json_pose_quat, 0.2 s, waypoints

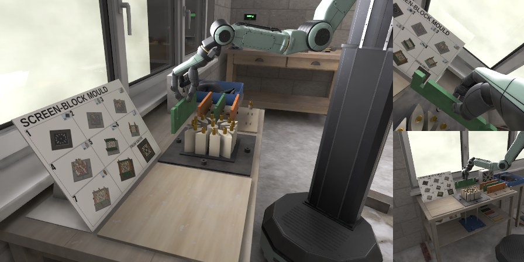R 647 -337 193, 0 1 -100, 60 -80 -1, 6, tips 20 43 148, 30 69 150, 8 69 150, -14 51 67. Base. Camera 1216 416 466, -59 -71 -40, -77 63 2
{"arm": {"position": [0.647, -0.337, 0.193], "rotation": [0.006, -0.948, -0.319, -0.002], "gripper": 0.006, "thumb": [0.020, 0.043, 0.148], "index": [0.030, 0.069, 0.150], "middle": [0.008, 0.069, 0.150], "ring": [-0.014, 0.051, 0.067]}, "base": [0.000, 0.000, 0.000]}

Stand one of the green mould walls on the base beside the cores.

{"arm": {"position": [0.649, -0.336, 0.167], "rotation": [0.004, -0.948, -0.319, -0.004], "gripper": 0.000, "thumb": [0.022, 0.065, 0.140], "index": [0.029, 0.059, 0.146], "middle": [0.007, 0.057, 0.144]}}
